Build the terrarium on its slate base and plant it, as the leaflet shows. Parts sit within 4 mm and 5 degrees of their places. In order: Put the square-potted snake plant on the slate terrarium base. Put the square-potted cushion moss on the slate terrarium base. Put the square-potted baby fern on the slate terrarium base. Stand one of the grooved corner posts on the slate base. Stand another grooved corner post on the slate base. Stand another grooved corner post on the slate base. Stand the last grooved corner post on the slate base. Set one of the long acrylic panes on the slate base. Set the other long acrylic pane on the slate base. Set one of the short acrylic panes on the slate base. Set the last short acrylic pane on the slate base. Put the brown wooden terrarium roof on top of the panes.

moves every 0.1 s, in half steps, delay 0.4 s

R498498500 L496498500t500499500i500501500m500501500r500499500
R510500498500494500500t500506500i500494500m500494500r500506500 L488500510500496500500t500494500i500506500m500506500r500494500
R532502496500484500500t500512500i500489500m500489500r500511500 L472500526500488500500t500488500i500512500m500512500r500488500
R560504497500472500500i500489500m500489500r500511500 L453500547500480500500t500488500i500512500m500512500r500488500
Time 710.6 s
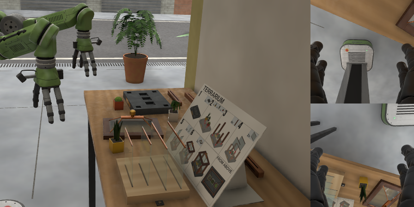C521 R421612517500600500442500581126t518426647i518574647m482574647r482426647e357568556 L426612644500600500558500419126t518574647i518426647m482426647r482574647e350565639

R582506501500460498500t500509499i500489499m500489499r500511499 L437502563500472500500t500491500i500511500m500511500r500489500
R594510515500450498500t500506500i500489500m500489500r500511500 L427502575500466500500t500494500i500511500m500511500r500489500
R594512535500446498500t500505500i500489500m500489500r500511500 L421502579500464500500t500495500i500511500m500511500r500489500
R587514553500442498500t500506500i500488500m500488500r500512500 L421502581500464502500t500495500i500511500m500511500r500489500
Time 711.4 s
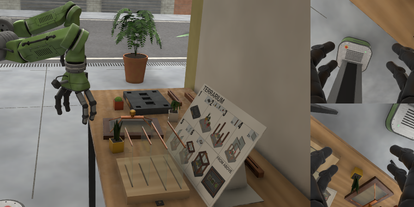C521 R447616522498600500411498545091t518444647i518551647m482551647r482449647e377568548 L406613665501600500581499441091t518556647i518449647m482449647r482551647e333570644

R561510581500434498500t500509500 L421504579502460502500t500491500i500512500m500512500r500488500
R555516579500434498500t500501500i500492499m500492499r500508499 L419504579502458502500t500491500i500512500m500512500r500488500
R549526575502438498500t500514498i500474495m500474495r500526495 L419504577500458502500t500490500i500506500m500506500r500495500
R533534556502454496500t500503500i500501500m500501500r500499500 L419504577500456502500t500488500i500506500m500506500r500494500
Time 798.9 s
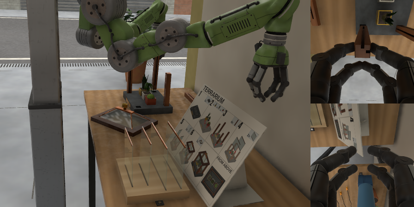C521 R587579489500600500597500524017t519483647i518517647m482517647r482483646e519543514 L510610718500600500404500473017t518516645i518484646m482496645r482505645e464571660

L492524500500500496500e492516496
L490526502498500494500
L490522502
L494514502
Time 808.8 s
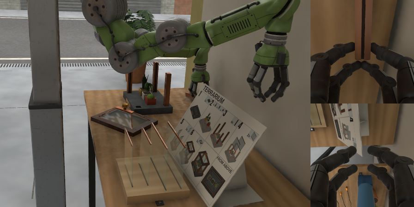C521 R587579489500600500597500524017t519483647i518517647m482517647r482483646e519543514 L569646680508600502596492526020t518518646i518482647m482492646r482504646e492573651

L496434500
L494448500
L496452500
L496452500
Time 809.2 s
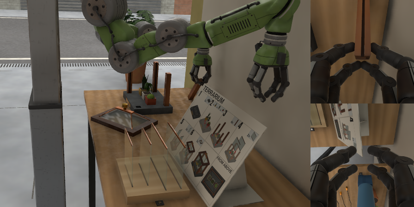C521 R587579489500600500597500524017t519483647i518517647m482517647r482483646e519543514 L568626680502600501596498526020t518518646i518482646m482492646r482504646e495564651

L498450500
L498448500
L498450500
L496462502
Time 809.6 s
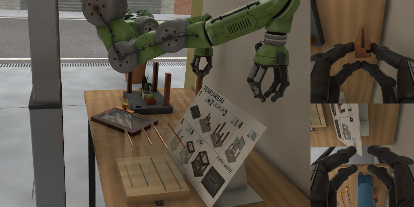C521 R587579489500600500597500524017t519483647i518517647m482517647r482483646e519543514 L568616679501600500596499526020t518518646i518482646m482492646r482504646e495559652

L496480502
Le510508504
hold
hold
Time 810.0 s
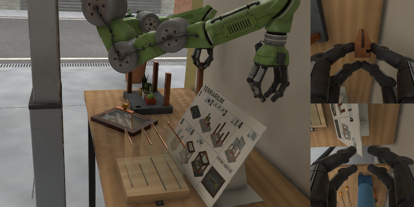C521 R587579489500600500597500524017t519483647i518517647m482517647r482483646e519543514 L568606679501600500596499526020t518518646i518482646m482492646r482504646e496554652

L498498500
Lt500486495i500518493m500518491r500481490
Lt500476488i500533483m500532479r500468478
Lt500468482i500543472m500541468r500459466
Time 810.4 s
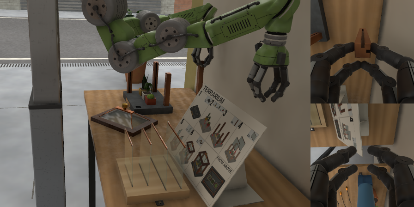C521 R587579489500600500597500524017t519483647i518517647m482517647r482483646e519543514 L568606679500600500596500526020t518518646i518482646m482492646r482504646e496554652

hold
Li500544471m500541468
hold
hold
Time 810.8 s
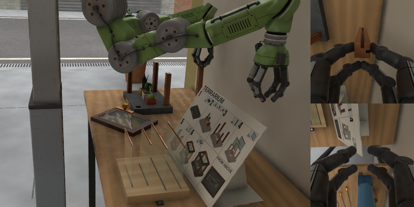C521 R587579489500600500597500524017t519483647i518517647m482517647r482483646e519543514 L568606679500600500596500526017t518516646i518483646m482493646r482503646e496554652

B498498500
B490494500
B480488500
B469482500
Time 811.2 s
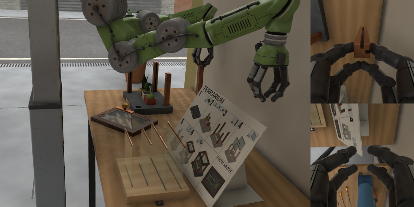C521 R587579489500600500597500524017t519483647i518517647m482517647r482483646e519543514 L568606679500600500596500526017t518516645i518483646m482494645r482503645e496554652

B460476500
B451471499
B446467499
B443466500
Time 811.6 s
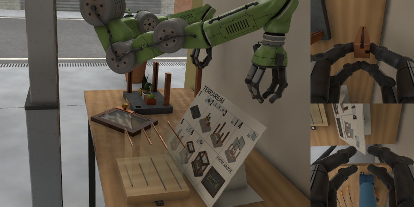C521 R582579484500600499597500524017t519483647i518517647m482517647r482483646e512543508 L563607675500600500596500526017t518516645i518483646m482494645r482503645e490554646

B442465500
B443466500
B446467500
B451471500
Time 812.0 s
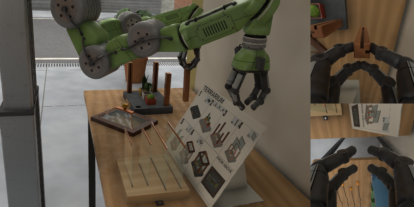C521 R563579464501600500597499524017t519483647i518517647m482517647r482483646e495543490 L544605655501600500596499526017t518516645i518483646m482494645r482503645e472554628

B458475500
B467480500
B477486500
B488493500
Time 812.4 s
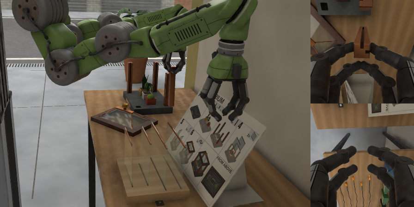C521 R545579446500600500597500524017t519483647i518517647m482517647r482483646e477543471 L526606636500600500596499526017t518516645i518483646m482494645r482503645e454554609

hold
hold
hold
hold
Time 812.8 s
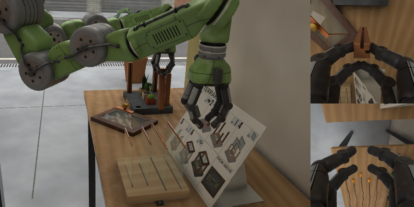C521 R536579437501600500597499524017t519483647i518517647m482517647r482483646e468543463 L517605627501600500596499526017t518516645i518483646m482494645r482503645e446554601

hold
hold
hold
hold
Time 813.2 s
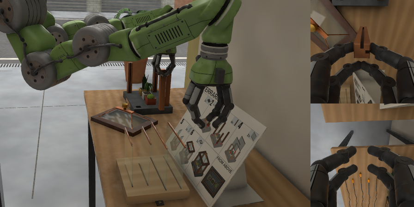C521 R537579439500600500597500524017t519483647i518517647m482517647r482483646e468543463 L518607629500600500596500526017t518516645i518483646m482494645r482503645e445554601

hold
hold
L482494514
Re504498500 L462488525e480514510
